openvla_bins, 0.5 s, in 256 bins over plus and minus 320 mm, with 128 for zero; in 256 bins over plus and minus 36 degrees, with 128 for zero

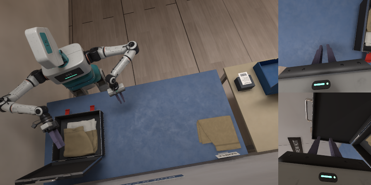R -503 342 1128, 50 86 -4, 0 4 100, 39. L -140 72 1449, 25 65 72, -91 41 -4, 18. Base. Camera 1556, -12 -36 -92

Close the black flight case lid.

112 134 102 129 133 142 69 128 128 128 128 128 128 36 128 128 128
